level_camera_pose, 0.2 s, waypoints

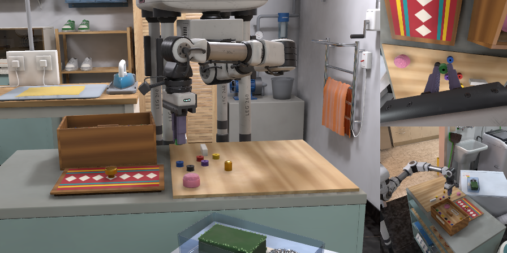R -33 301 1150, 0 100 0, -39 0 92, 18. Base. Camera 390, 0 23 97, 100 2 0
R492575538500600500461500592018 B500500500

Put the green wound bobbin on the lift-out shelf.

R485569549500600501466499594000
